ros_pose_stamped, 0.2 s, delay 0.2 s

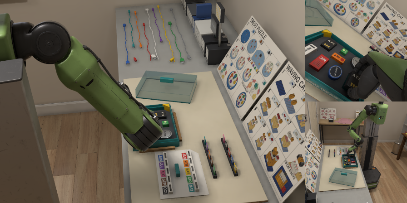R 289 -424 870, 0 4 -100, -11 -99 -4, 42, tips 16 17 124, 24 74 125, 6 74 125, -10 43 56. Base. Camera -866 -224 1789, 82 -17 -55, -23 -97 -5
pose: {position: {x: 0.2887, y: -0.4238, z: 0.8699}, orientation: {x: -0.998, y: 0.056, z: -0.001, w: 0.020}}
gripper: {position: 0.0421}
thumb: {thumb_x: 0.0159, thumb_y: 0.0173, thumb_z: 0.1243}
index: {index_x: 0.0237, index_y: 0.0744, index_z: 0.1250}
middle: {middle_x: 0.0063, middle_y: 0.0742, middle_z: 0.1255}
ring: {ring_x: -0.0100, ring_y: 0.0431, ring_z: 0.0558}
base: {forward: 0.0000, left: 0.0000, turn_left: 0.000}

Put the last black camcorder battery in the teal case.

pose: {position: {x: 0.2887, y: -0.4242, z: 0.8567}, orientation: {x: -0.998, y: 0.050, z: -0.002, w: 0.028}}
gripper: {position: 0.0274}
thumb: {thumb_x: 0.0159, thumb_y: 0.0323, thumb_z: 0.1213}
index: {index_x: 0.0235, index_y: 0.0669, index_z: 0.1245}
middle: {middle_x: 0.0056, middle_y: 0.0659, middle_z: 0.1234}
ring: {ring_x: -0.0100, ring_y: 0.0431, ring_z: 0.0557}
